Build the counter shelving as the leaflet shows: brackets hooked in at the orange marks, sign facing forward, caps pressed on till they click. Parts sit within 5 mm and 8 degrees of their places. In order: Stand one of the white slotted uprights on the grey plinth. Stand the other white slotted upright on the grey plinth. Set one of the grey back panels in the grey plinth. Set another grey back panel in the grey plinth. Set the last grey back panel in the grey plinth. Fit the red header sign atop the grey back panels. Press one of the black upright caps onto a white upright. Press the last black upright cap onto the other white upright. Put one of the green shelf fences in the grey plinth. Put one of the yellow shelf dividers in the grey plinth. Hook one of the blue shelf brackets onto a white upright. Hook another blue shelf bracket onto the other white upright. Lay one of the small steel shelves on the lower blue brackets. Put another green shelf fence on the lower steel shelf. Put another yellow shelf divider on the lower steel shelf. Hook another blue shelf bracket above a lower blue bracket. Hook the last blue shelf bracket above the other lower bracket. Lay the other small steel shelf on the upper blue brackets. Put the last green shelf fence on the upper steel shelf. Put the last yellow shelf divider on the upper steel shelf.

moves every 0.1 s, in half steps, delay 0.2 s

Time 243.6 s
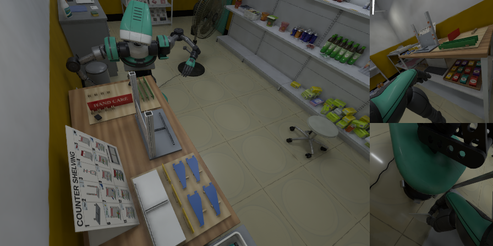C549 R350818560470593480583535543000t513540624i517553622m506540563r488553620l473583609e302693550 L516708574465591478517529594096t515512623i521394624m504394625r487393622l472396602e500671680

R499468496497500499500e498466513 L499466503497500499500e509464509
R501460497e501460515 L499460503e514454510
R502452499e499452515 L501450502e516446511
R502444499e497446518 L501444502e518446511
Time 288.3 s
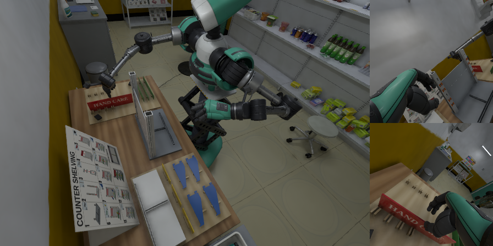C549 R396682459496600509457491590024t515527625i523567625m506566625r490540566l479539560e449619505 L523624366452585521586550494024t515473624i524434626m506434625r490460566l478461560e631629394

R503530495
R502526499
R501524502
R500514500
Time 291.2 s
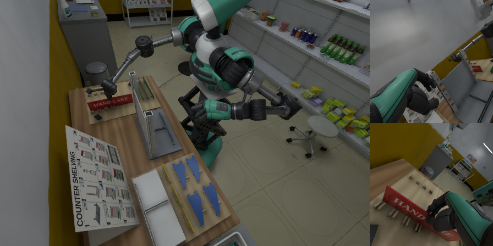C549 R396691457495600507458491590000t515540624i524554625m507554625r490540561l479540555e450623502 L523624366452585521586550494024t515473624i524434626m506434625r490460566l478461560e631629394

R500464500m498492496r500501498l500501498
R506436494498496501500
R518414484500486500500
R532404475500474500500r499501499l500501499e485448530
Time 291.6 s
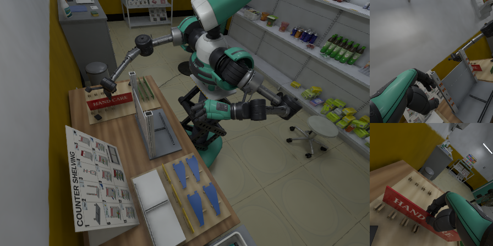C549 R396687457495600507458491590000t515540624i524554625m507554625r490541558l479540552e450621503 L523624366452585521586550494024t515473624i524434626m506434625r490460566l478461560e631629394

R541402465499466498500e487436525
R546404460499462498500e493420517
R547404457500460500500r500501499e499412511
R547404459500458500500e505408509
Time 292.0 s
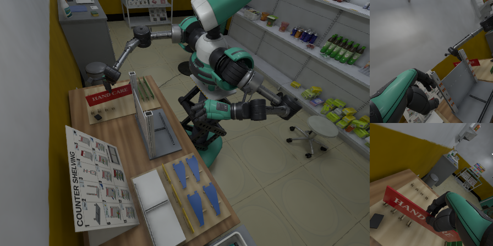C549 R403668451493600505441492581000t515540624i524554625m506554625r490542557l478542551e447611508 L523624366452585521586550494024t515473624i524434626m506434625r490460566l478461560e631629394

R548406461499458498500e508424510
R547404459499456498500e509436509
R547406459499456498500
R547406459499456498500
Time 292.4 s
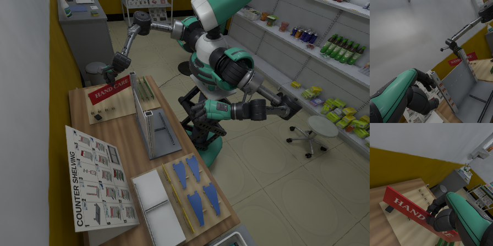C549 R412648443491600503420491560000t515540624i524554625m506554625r490542556l478542551e448594510 L523624366452585521586550494024t515473624i524434626m506434625r490460566l478461560e631629394

R547404459500458500500
R547404457498458501500e514456504
R549404456498456501500e515456501
R547404459499456498500e516458499
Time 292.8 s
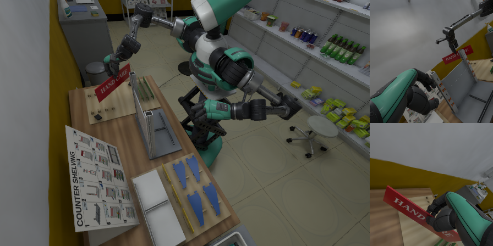C549 R422629434490600500406491533000t515540624i524554625m506554625r490542556l478542551e450585512 L523624366452585521586550494024t515473624i524434626m506434625r490460566l478461560e631629394

R547406459499458498500e517462494
R546406460497458499500e517466494
R547404457498458501500e519466494
R551410456498460501500e520470483
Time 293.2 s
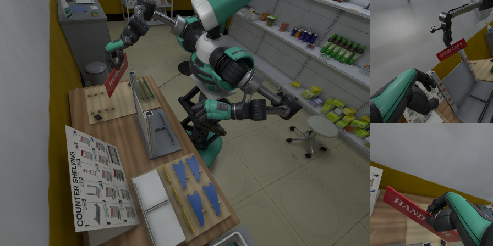C549 R432610426491600497400491503000t515540624i524554625m506554625r490542556l478542551e453576511 L523624366452585521586550494024t515473624i524434626m506434625r490460566l478461560e631629394

R559420449498462501500e522472472
R568446439498466501500e523478463
R580480429500470500500e523488450
R573522435500476500500e514504453
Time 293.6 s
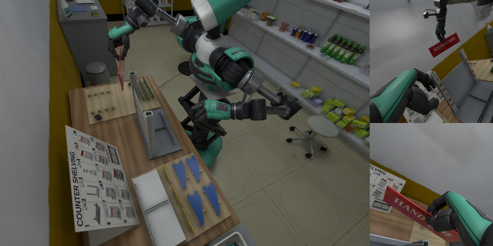C549 R443593416492599494404491475000t515540624i524554625m506554625r490542556l478542551e457570508 L523624366452585521586550494024t515473624i524434626m506434625r490460566l478461560e631629394

R552560455500484500500e501516470
R527576478498492501500t501517494i498491496r500501500
R508564493
R502542499
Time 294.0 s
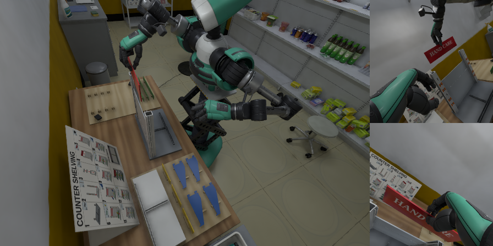C549 R456599404492599493408490461000t515540624i524554625m506554625r490542556l478542551e460570499 L524624366452585521586550494024t515473624i524434626m506434625r490460566l478461560e631629394

R501518502499500498500
hold
hold
R500498500
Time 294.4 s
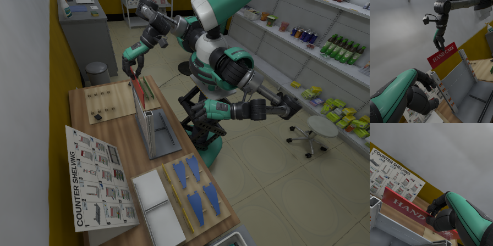C549 R457607404493599492409491461000t515540625i524553625m506554625r490543556l478542551e458573499 L523624366452585521586550494024t515473624i524434626m506434625r490460566l478461560e631629394

R502496499
R505494496501502496500
R507490496500502494500
R507492496500502494500
R506494498501502496500
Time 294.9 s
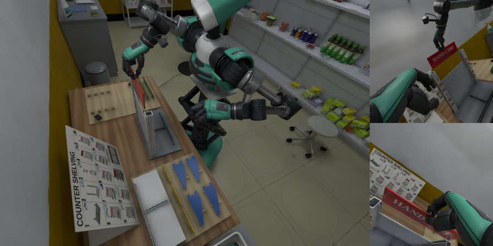C549 R457606404494600492408492461000t515540625i524553625m506554625r490543556l478542551e458573499 L523624366452585521586550494024t515473624i524434626m506434625r490460566l478461560e631629394

hold
hold
hold
R500506500
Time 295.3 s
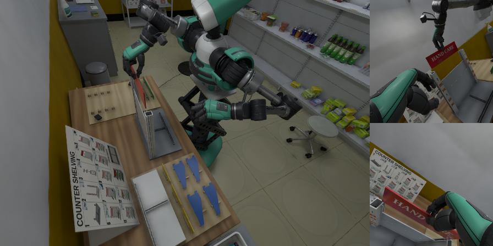C549 R458605403497600493408495462000t515540625i524553625m506554625r490543556l478542551e459573497 L523624366452585521586550494024t515473624i524434626m506434625r490460566l478461560e631629394

R501512502
R499514503
R497510505
R497508505
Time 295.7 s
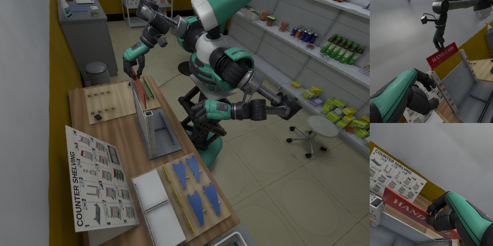C549 R458607403497600493408495462000t515540625i524553625m506554625r490543556l478542551e458574497 L523624366452585521586550494024t515473624i524434626m506434625r490460566l478461560e631629394

R497506505501500502500
R501506502503500503500
R502508499505500503500
R503512495505500503500
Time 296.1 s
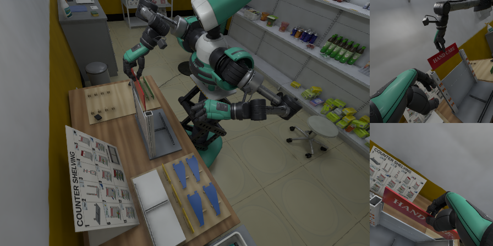C549 R458609404497600493408494462000t515540625i524553625m506554625r490543556l478542551e458575498 L523624366452585521586550494024t515473624i524434626m506434625r490460566l478461560e631629394

R503514495504500501500
hold
hold
Rt502517493m500491495
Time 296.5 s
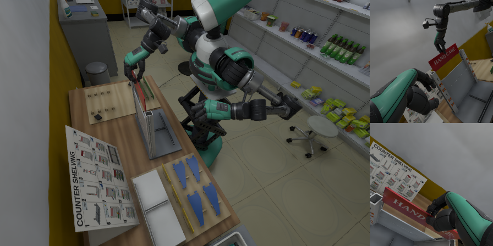C549 R458611403496600496408495462000t515540625i524553625m506554625r490543556l478542551e458575496 L523624366452585521586550494024t515473624i524434626m506434625r490460566l478461560e631629394

hold
R500502500
R500522500
R500544500
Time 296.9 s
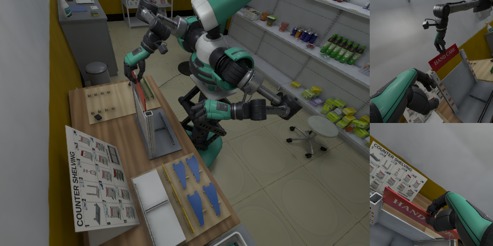C549 R458611403496600496408495462000t515540624i524553625m507554625r490543556l478542551e458575496 L523624366452585521586550494024t515473624i524434626m506434625r490460566l478461560e631629394

R500560500e493516498
R499566498
R502554499
R502536499
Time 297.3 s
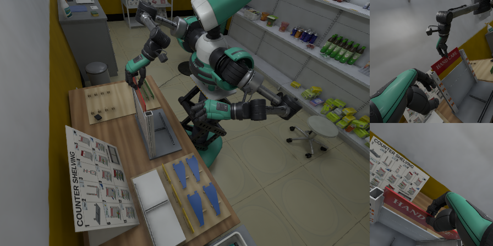C549 R458621403496600496408495462000t515540624i524553625m507554625r490543556l478542551e457578496 L523624366452585521586550494024t515473624i524434626m506434625r490460566l478461560e631629394

R500524500
R500518500
R500512500
hold
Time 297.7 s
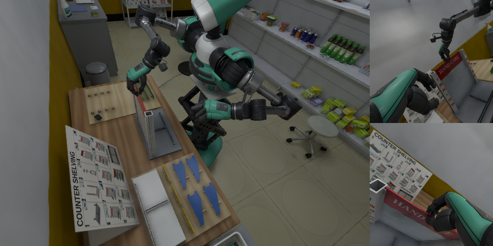C549 R458629403496600496408495462000t515540624i524553625m507554625r490543556l478542551e456581496 L523624366452585521586550494024t515473624i524434626m506434625r490460566l478461560e631629394

hold
Rt502513496i498494498m499494497
Rt500504499i499498499m500498499
Rt500499500i500501500m500501500
Rt500499500m500501500
Rt500498500i500502500m500502500
Rt500498500i500502500m500502500
Rt500494500i500506500m500506500r500499501l500499501
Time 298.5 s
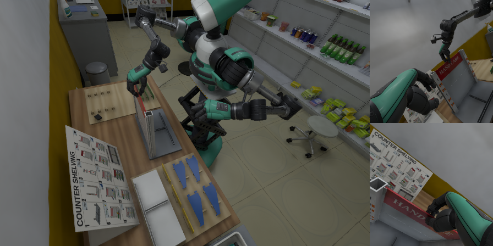C549 R458630403496600496408495462003t515537625i524555625m507555625r490543556l478542551e455582496 L523624366452585521586550494024t515473624i524434626m506434625r490460566l478461560e631629394

Rt500491499i500510500m500510500r500500503l500500503
Rm499508500r500499504l500499503
Rt500495500r500499503l501498506
Rm499502500r500497504
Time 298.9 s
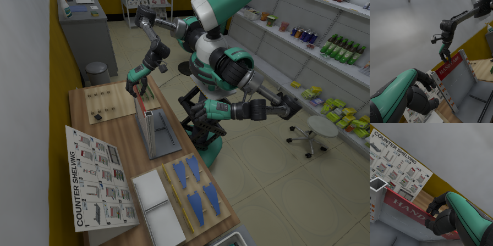C549 R458630403496600496408495462017t515531624i523563625m507563625r490543558l478541553e455582495 L523624366452585521586550494024t515473624i524434626m506434625r490460566l478461560e631629394

Rr500498504l500500503
Rr500498503l500500502
Rr500500502
Rr500500502
